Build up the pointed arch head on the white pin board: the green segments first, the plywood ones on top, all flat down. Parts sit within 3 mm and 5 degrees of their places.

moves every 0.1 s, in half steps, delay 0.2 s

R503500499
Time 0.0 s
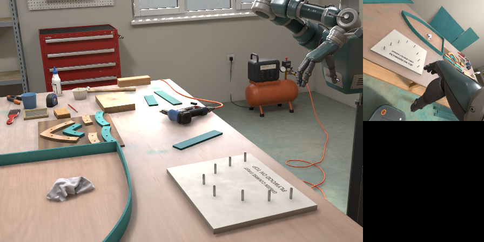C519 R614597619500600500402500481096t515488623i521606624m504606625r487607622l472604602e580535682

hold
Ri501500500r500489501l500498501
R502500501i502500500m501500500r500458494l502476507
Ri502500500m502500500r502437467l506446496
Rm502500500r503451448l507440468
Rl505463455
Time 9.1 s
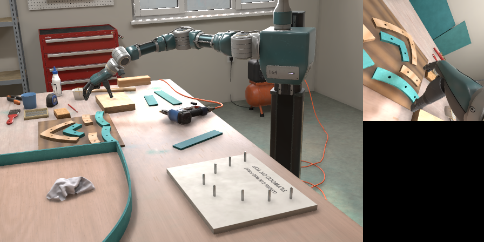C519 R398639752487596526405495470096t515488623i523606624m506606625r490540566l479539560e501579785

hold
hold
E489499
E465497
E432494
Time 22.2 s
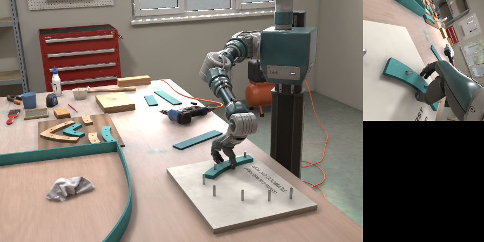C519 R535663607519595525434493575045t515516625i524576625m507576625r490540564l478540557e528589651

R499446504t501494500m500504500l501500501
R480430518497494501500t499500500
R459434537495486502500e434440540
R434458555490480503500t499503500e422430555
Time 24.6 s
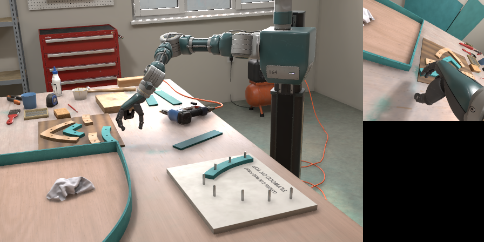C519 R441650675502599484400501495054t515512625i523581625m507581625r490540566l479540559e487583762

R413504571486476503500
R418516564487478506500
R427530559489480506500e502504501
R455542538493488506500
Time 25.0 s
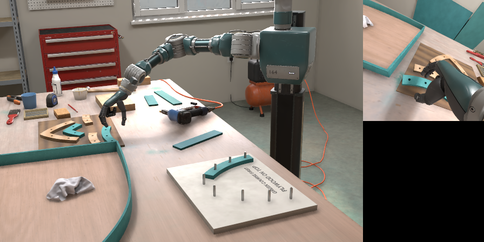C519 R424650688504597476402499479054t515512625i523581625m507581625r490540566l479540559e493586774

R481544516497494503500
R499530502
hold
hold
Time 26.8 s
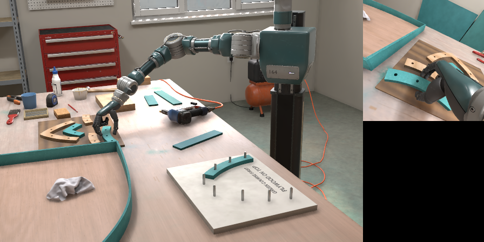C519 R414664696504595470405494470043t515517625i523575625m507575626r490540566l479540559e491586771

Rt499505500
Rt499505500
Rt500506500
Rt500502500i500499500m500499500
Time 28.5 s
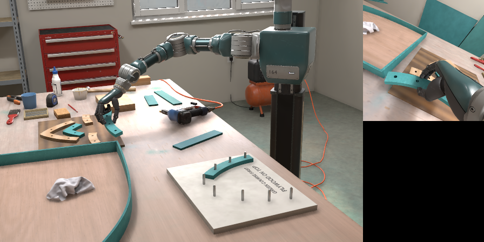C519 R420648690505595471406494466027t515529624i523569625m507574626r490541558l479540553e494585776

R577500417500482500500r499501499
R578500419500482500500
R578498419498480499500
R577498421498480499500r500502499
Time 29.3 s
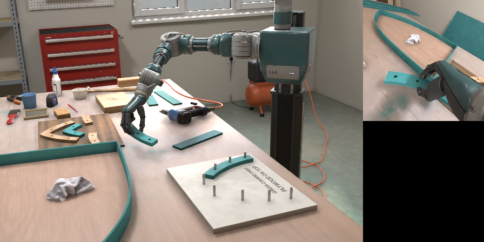C519 R450649658513595472418494443027t515529624i523569625m507574626r490543556l478541551e487583763

R575498420499480502500
R575498420500482500500
R577500421500482500500
R575498420498482499500
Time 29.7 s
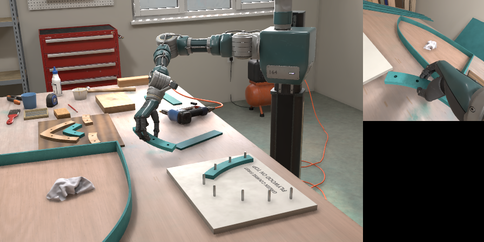C519 R468649639517595475428495430027t515529624i523569625m507574626r490543556l478541551e482583750

R575498420498480499500
R575500422500482500500
R575498420500482500500
R575498420500482500500
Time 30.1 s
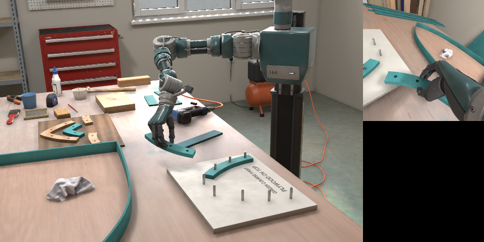C519 R484649622521595478439495421027t515529624i523569625m507574626r490543556l478541551e480583733

R575500420500480500500
R575500420499480502500
R575498420497482501500
R575498422498482499500
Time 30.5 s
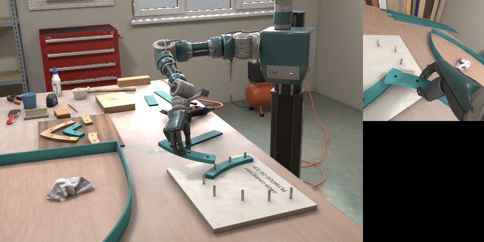C519 R500650605524595481450496413028t515529624i523569625m507574626r490543556l478541551e480585715

R575498422500482500500
R573500420499482502500
R574500418499482502500
R575498420498482499500
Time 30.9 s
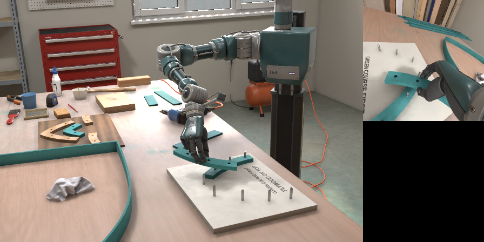C519 R516650588527595485463496407027t515529624i523569625m507574626r490543556l478541551e486587697

R575496420498482499500t502525491i499490498m499483494
R573498420499482502500e569446403
R573500420499482502500e579450405
R570492416497484503500
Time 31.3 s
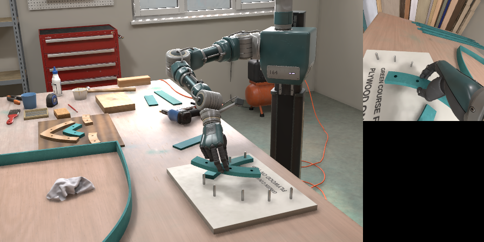C519 R532650571529595488476496403027t515529624i523569625m507574626r490543556l478541551e496589678

R574504424500482500500
R569500426499484502500
R557500439499486502500
R544500455497490501500
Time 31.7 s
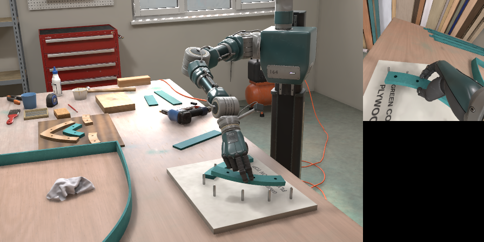C519 R548650554530595492489495401027t515529624i523569625m506574626r490543556l478541551e513586660

R524500477498496499500t508525491i499493498m499482493
Rt512526491
Rt515526491i499495498m498481492
R504500501
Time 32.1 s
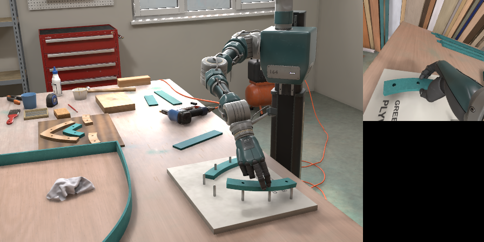C519 R557650544530595495498495400026t506529623i523565625m507575626r490543556l478541551e527592652

R504498501t516526491
R504490501497508497500
R505484504496514494500
R506488507494520489500
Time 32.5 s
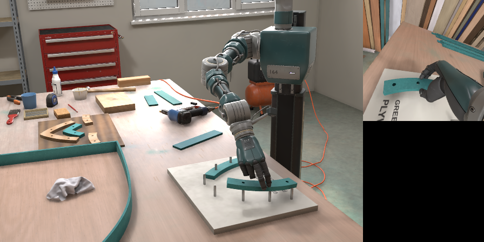C519 R557650544530595495498495400027t508528623i523566624m506575626r490543556l478541551e527592652

R505496509493528484500t515527491e473478513
R504504510492532482500t514526492i500495499m499481493
R506506511492530482500
R507506509493524484500
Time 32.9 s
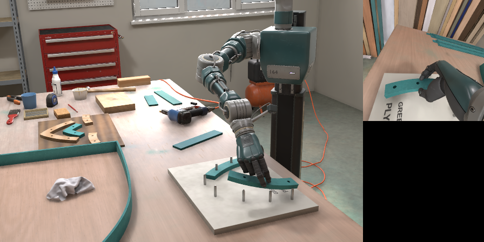C519 R558648545536593488485493401025t511529623i522561623m506576626r490543556l478541551e522589654

R508504507494520489500t513525492m499479492
hold
hold
hold
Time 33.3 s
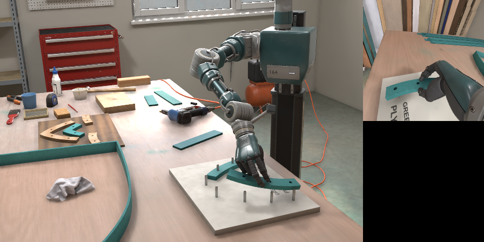C519 R558649546542589479470492405024t512529624i522558623m507577626r490543556l478541551e519585656

hold
hold
Rt499519493i500498500m500488497
Rt495504499i500501501m500499502
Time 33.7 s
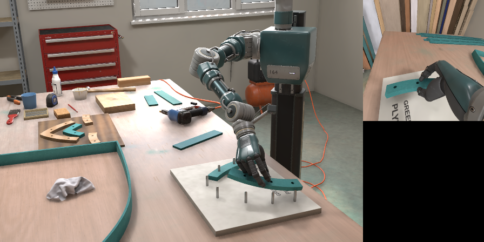C519 R558649547542588477467491406024t515529624i522558623m507577626r490543556l478541551e519585656

R499500502497502497500t495503500i500498500m500499502r500499501l500500501
R499488502492502493500t498504499i500495499m500498500
R502492501486502488500t497486506i501503502m500504503r500497509l501498507e487510510
R504502500482502486500t498491506i501500502m500501503r500498509l501498508e487526512
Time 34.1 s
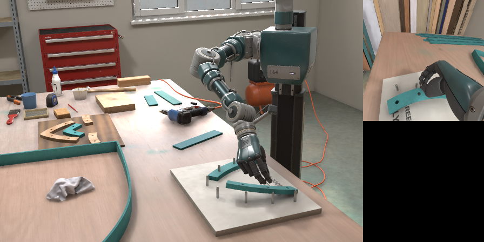C519 R559649546543587476466490406000t518549619i523560624m506559622r490543556l478541551e518585656

R504506502489500491500t498493504i500498501m500500502
Rt500502501i500495500m500496501r500500503
R504496502t500504500i500494500m500495500
Rt500503500i500495500m500495500
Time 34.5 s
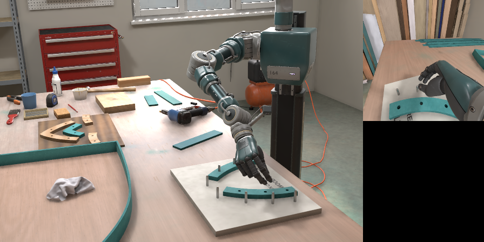C519 R559648545549581467464484408005t515540625i524560626m506560625r490540565l479539559e515588659

Ri500494500m500495500
Rt500495500i500502500m500501500
R501500507502496505500t500489500i501509501m500508500
R500502511504490510500t500484500i499509499m500513500e504488495
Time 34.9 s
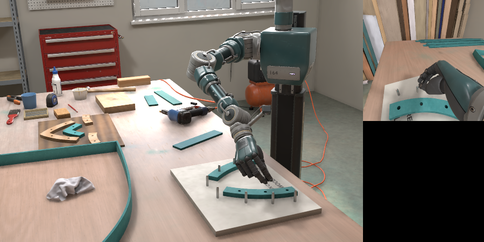C519 R559648545549580467464484408000t515543625i524554626m506555625r490540566l479539560e515588659

R501502513507488514500t500482500i499514500m500516500e503490497
R500504515509488515500t500482500i500518499m500517500e503494497
R500504515509486515500t500487500i500516500m500513500e503496497
R500504515509486515500e503500497
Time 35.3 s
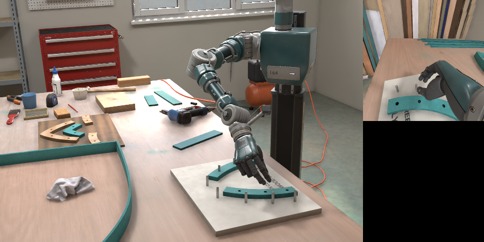C519 R558649546547583471469485406017t515530625i524561626m506564625r490540566l479539560e516586658

R500504515509486515500e503502497
R501502513507486516500e503502499
R501504513507486516500e503508497
R501504513509488515500
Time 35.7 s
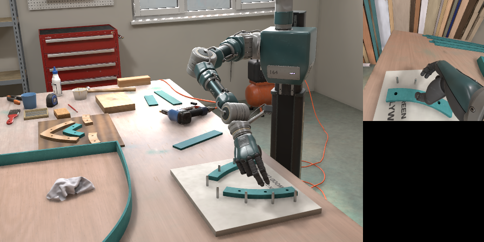C519 R557650549541589481480489403049t515515625i523579626m506579625r490540566l479539560e516584658

R501504513508488512500
R502504512506490511500
R501500509
R502498505501498503500
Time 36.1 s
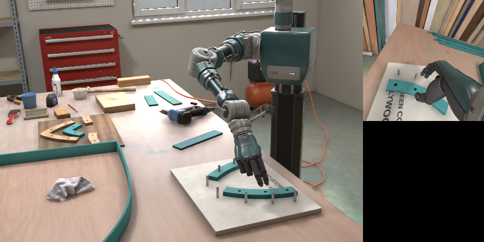C519 R557651552532594491492493401050t515514625i523579626m506580625r490540566l479539560e516585658

hold
hold
hold
hold
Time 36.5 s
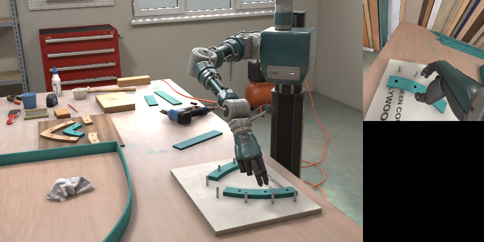C519 R556652553529595493495495400050t515514625i523579626m506580625r490540566l479539560e516585658

hold
R501500503
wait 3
R505520504t500501500i500499500m500499500
R505538504
R505544504501498498500
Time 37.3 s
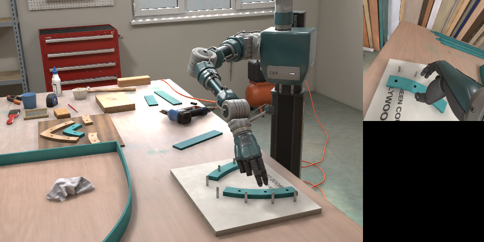C519 R556652553529595493495495400050t515514625i523579626m506580625r490540566l479539560e516585658

R503538503
R505534504
R503526503
R504516501
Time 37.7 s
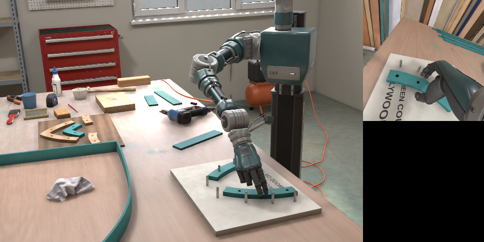C519 R557660554530595494496495400048t515515625i523578626m506579625r490540566l479539560e517591658

hold
hold
R504500501t500503500i500497500m500497500
R503498503t500505500i500494500m500495500
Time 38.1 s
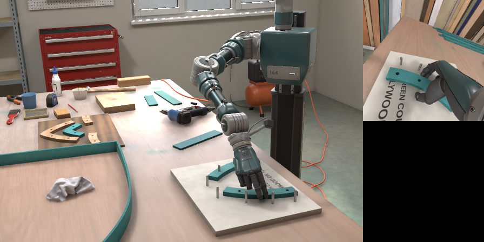C519 R557663554530595494496495400049t515515625i523578626m506579625r490540566l479539560e518593657

Rm500495500
Rt500505500i501500500m500495500
Rt499505500i500502500m500495500
Rt499505500m500495500
Rt500505500m500494500
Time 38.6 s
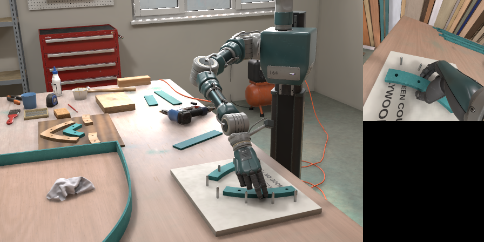C519 R557663554530595494496495400039t516519625i524574626m506573625r490540566l479539560e518593658

Rt500505499i500496499m500497499
R504498502t501515496i500491498m500493497r500500498l500500498
Rt502525492i499487497m500489495r500500497
Rt502526491i499488497m500486494r500500497l501500497
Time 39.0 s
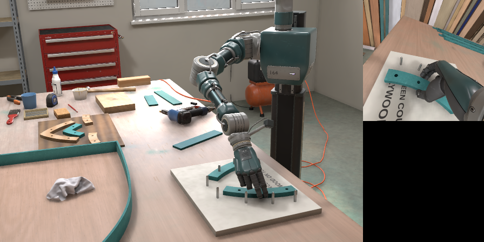C519 R557663554530595494496495400035t515522625i523575626m506570626r490540566l479539560e518593658

Rt502526491i499488497m499485494r500500497
Rt502525492r500500497l501500498
Rr500500497l500500498
R502482501m500485495r500500497l500500498e501488498
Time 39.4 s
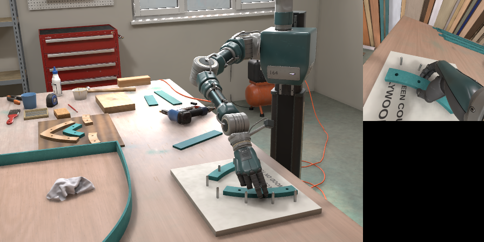C519 R557663554530595494496495400030t516525624i524571625m506570625r490540562l479539556e518593657

R502458501e496472500
R506436490r500501497l500501498e504468495
R511432468497498501500
R514450450497498503500
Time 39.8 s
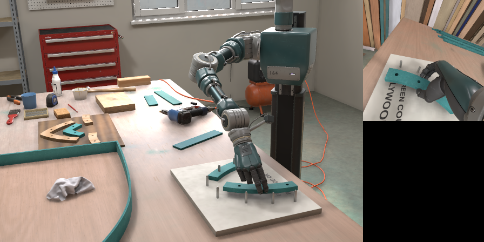C519 R557658554530595494496495400030t516525624i524571625m506570625r490540559l479540554e517589657

R515484446499498504500r499501499l500501498
R512502460
hold
Rr500501499
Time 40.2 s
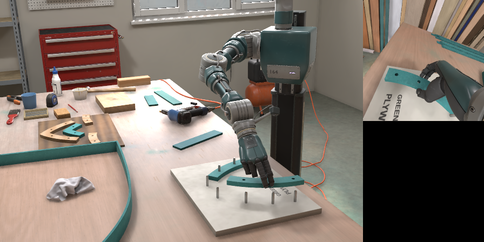C519 R559650544529595493498494400030t516525624i524571625m506570625r490541557l478541552e526589652

R500496504497500501500
hold
hold
R507512499
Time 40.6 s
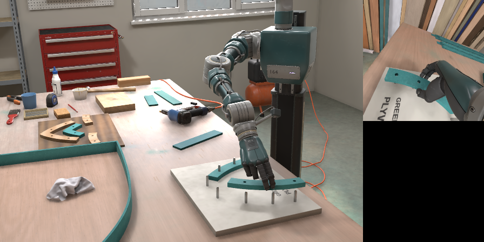C519 R559650543529595493498493400030t516525624i524571625m506570625r490542556l478541551e529590651

R510526497
R509536499
R504536501
R503540503
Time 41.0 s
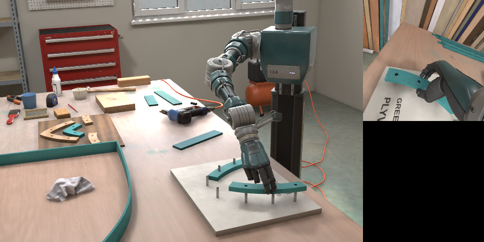C519 R560654542529595493498493400030t516525624i524571625m506570625r490542556l478541551e531593650

R503542503
R503528503
hold
hold
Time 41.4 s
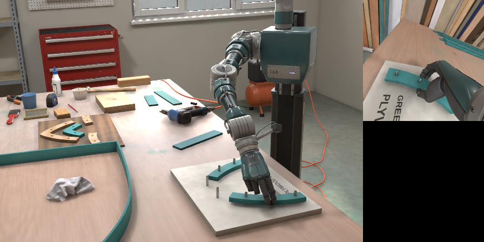C519 R560663542529595493498493400030t516525624i524571625m506570625r490542556l478541551e535599650

hold
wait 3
R502498505
hold
hold
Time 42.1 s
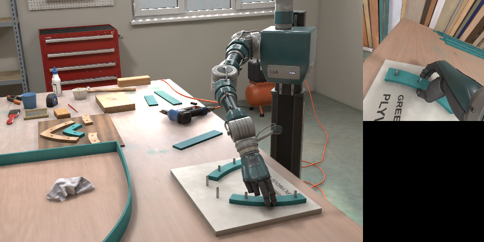C519 R561663542529595493498493400030t516525624i524571625m506570625r490542556l478541551e536600650

hold
Rt500513497i499494499m500492498
Rt500501500i500499500m500499500
Rt500499500i500501500m500501500
Rt500499500i500502500m500501500
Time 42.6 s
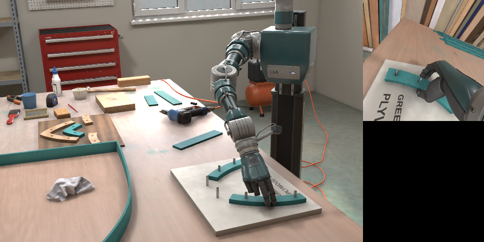C519 R560663542529595493498493400031t516525624i524571625m507570626r490542556l478541551e535600650

Rt500498500i500502500m500502500
Rt500498500i500502500m500502500
Rt500493500i500505500m500505499r500500503l500500502
Rt500494500i500503500m500504499r500499504l500499503
Rr500497505l501498506
Rt499498500i500499500r500499505
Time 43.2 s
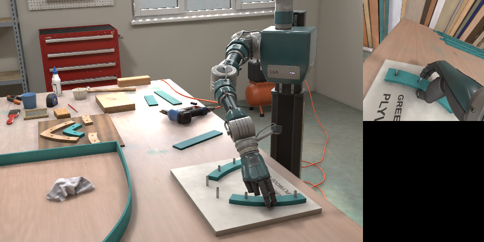C519 R560663542529595493498493400037t516522624i524575625m507573626r490542556l478541551e535599650

Rr500500504l500500503
Rr500501503l500500502
Rr500500502l500500502
Rt499499500r500500502
